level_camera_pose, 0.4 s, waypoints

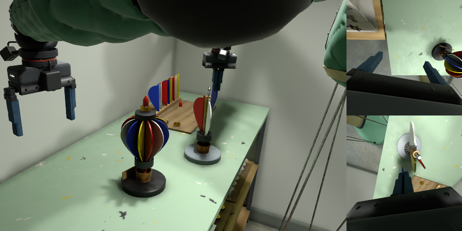R 174 288 1075, 0 100 1, -99 0 -17, 3. L -255 256 599, 1 100 0, 61 0 80, 110. Base. Camera 547, 2 35 93, 100 -6 0
R543572519500600501401500483003 L436564400501600500561500580110 B500500500

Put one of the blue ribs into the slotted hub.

R548575489500600500418500443000 L436564399501600500561500579110
